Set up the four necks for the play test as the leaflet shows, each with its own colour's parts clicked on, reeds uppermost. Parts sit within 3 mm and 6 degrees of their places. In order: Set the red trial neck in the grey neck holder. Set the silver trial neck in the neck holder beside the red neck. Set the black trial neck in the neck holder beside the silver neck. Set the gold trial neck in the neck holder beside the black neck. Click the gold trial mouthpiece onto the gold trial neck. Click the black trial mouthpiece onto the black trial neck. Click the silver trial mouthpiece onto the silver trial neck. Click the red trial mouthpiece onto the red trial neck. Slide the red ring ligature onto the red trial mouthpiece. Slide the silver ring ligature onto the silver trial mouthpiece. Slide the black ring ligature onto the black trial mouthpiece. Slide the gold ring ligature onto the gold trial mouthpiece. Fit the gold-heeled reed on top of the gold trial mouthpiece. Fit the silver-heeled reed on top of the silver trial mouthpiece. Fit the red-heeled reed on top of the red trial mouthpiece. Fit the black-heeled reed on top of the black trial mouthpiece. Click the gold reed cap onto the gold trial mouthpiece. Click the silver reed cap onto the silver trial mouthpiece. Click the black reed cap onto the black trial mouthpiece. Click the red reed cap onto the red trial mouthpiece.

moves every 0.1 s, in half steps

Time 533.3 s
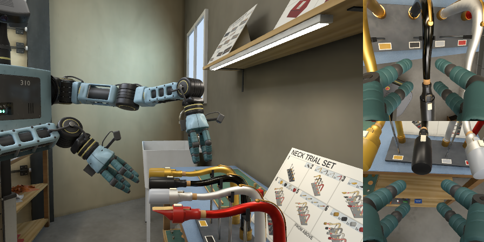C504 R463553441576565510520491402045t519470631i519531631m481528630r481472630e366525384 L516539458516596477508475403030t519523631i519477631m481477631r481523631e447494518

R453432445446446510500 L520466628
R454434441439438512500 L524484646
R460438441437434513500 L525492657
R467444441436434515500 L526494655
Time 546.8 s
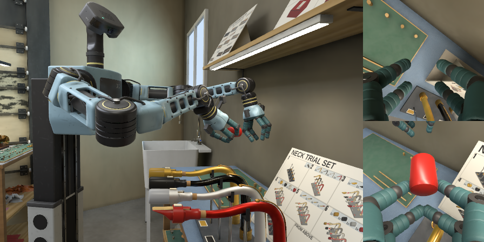C504 R540528487559562552566500425029t518478629i519523630m481505624r481495624e457509403 L579533525526596490562475425034t518525631i519475631m481475631r481525631e499491570

B480466419
B480466418
B479466418
B480466420
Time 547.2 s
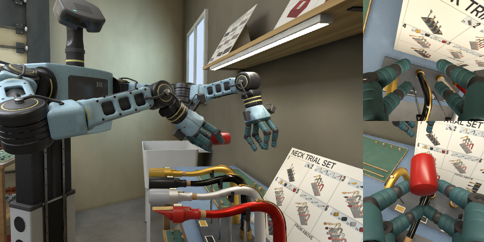C504 R522528448568562539549500413029t518478629i519523630m481505624r481495624e418509381 L568533477523596485545476414034t518525631i519475631m481475631r481525631e499491533

B481468424
B482470429
L498500506 B484472434
B486475442
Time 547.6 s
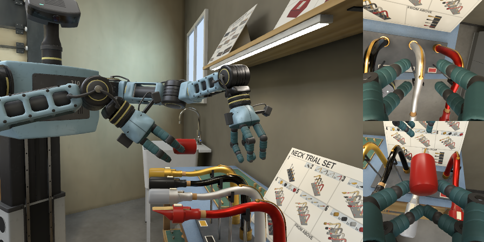C504 R491528408576562521527500404029t518478629i519523630m481505624r481495624e380509369 L543533425519596480522476406034t518525631i519475631m481475631r481525631e492491501

B488479450
B490483459
B493487469
B496491480
